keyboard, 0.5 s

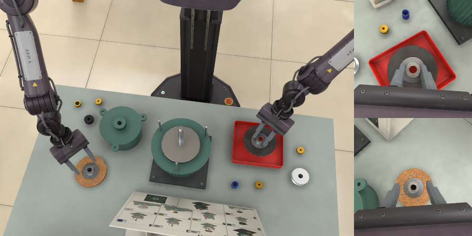R -333 1103 346, 33 87 -38, -75 0 -66, 57. L 275 1108 441, -34 87 -36, -73 0 69, 31. Base. Camera 1178, -2 90 43, 100 2 0

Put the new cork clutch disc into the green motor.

R> d1 f31 L> a1 f25 s1 x13
